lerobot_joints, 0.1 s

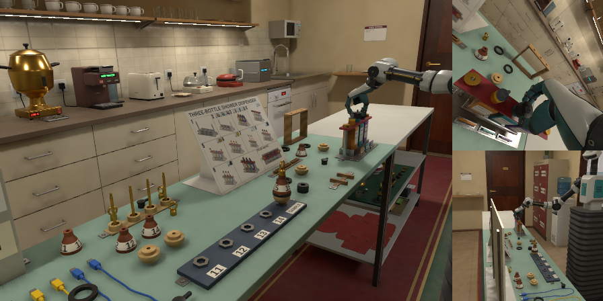R joints 31 29 66 21 -61 -11, 571 -511 172, 0 -20 -98, 100 -5 1, 30, tips 14 23 124, 24 67 125, 7 68 126, -10 43 56, -22 42 51. Torso joints 459. Base. Camera 117 958 459, 60 -74 -29, -78 -62 -3
{"j1.pos": 30.7, "j2.pos": 29.4, "j3.pos": 66.3, "j4.pos": 20.7, "j5.pos": -60.6, "j6.pos": -11.4, "grip.pos": 31, "thumb_x.pos": 14.0, "thumb_y.pos": 22.8, "thumb_z.pos": 124.2, "index_x.pos": 24.5, "index_y.pos": 67.0, "index_z.pos": 125.4, "middle_x.pos": 6.9, "middle_y.pos": 68.3, "middle_z.pos": 126.1, "ring_x.pos": -10.1, "ring_y.pos": 43.2, "ring_z.pos": 55.8, "little_x.pos": -21.9, "little_y.pos": 41.9, "little_z.pos": 51.1, "t1.pos": 459.1, "forward.pos": 0.0, "left.pos": 0.0, "turn_left.pos": 0.0}

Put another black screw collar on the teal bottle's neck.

{"j1.pos": 30.6, "j2.pos": 29.3, "j3.pos": 66.2, "j4.pos": 20.7, "j5.pos": -60.6, "j6.pos": -11.3, "grip.pos": 35, "thumb_x.pos": 13.9, "thumb_y.pos": 19.7, "thumb_z.pos": 124.2, "index_x.pos": 24.5, "index_y.pos": 70.0, "index_z.pos": 125.4, "middle_x.pos": 6.9, "middle_y.pos": 71.3, "middle_z.pos": 126.0, "ring_x.pos": -10.2, "ring_y.pos": 43.5, "ring_z.pos": 55.6, "little_x.pos": -21.4, "little_y.pos": 41.7, "little_z.pos": 51.3, "t1.pos": 459.0, "forward.pos": 0.0, "left.pos": 0.1, "turn_left.pos": 0.0}
